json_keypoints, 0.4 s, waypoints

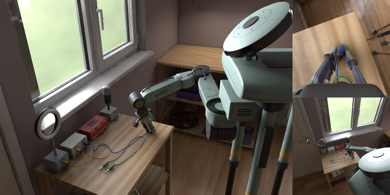R 539 -307 785, -26 -27 -93, -73 68 0, 24. Base. Camera 456 957 1664, 7 -88 -47, -100 -6 -3
{"arm": {"points": [570.1, -274.5, 896.5, 555.4, -322.3, 785.2, 523.0, -292.4, 785.4]}, "base": [0.0, 0.0, 0.000]}

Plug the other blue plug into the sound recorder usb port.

{"arm": {"points": [570.1, -274.6, 896.5, 546.6, -314.1, 785.2, 531.8, -300.5, 785.3]}}
